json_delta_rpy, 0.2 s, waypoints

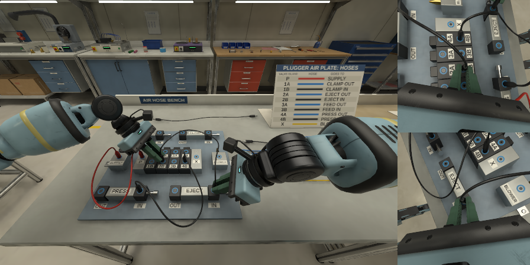R 396 -57 67, 16 56 -81, 96 -27 0, 12. L 507 132 68, -16 -56 -81, -96 28 -1, 12. Base. Head -1 41. Camera 211 -1 429, 76 -1 -65, -1 -100 0

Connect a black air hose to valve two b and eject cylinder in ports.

{"right": {"position": {"x": 1.1, "y": 0.0, "z": -13.9}, "rotation": {"roll": -0.3, "pitch": 0.5, "yaw": 0.0}, "grip": 0.00}, "left": {"position": {"x": 1.0, "y": -0.1, "z": -13.0}, "rotation": {"roll": 0.3, "pitch": 0.0, "yaw": 0.1}, "grip": 0.00}}
